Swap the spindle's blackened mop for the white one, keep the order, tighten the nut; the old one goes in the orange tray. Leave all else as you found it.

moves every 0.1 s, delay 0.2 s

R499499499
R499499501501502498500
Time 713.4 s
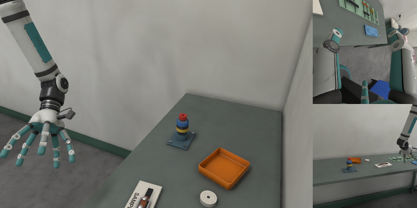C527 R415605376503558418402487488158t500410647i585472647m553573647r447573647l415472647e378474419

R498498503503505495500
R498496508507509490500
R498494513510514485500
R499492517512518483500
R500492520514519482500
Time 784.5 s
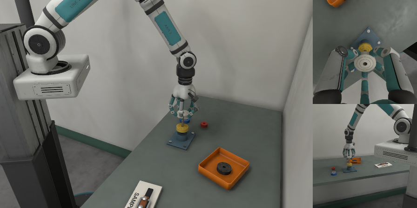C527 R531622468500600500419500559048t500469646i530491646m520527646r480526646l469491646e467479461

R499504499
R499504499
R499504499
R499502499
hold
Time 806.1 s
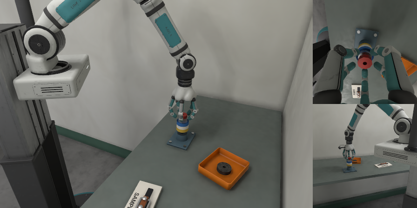C527 R531624468500600500532500405051t500465646i533489646m519527647r480527647l467490646e468480461

R499499499500447500500
R499499499500447500500
R499499499500447500500
R500499499500447500500
R499499499500447500500
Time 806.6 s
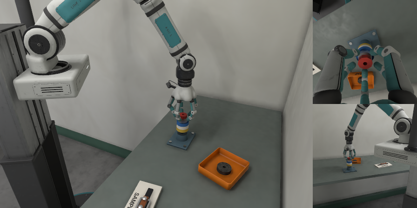C527 R531624468500600500599500486051t500467646i532489647m520527647r480527647l468490647e468480461

R499499499500447500500
R499499499500447500500
R499499499500448500500
R499500499500448500500
R499499499500447500500
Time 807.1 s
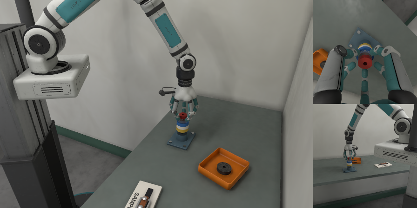C527 R531624468500600500573500569051t500467646i532489647m520527647r480527647l468490647e468480461

R499499499500447500500
R499499500500447500500
R499499500500447500500
R499499499500447499500
R499499499500447499500
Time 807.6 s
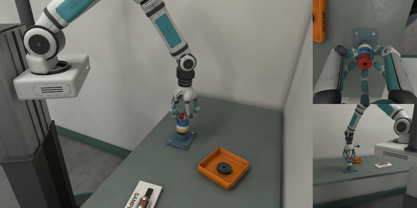C527 R531624468500600500483500599051t500467646i532489647m520527647r480527647l468490647e468481461

R499499499500447500500i499501500m499499500l501500500
R499499499500455500500t500503500i496502500m497496500r503497500l504501500
R499500499500465500500t500507500i493503500m495493500r505494500l508502500
R499499499500477500500t500510500i490503500m494491500r506492500l510503500
R499499499500489500500t500511501i489503500m493490500r507491500l511504500
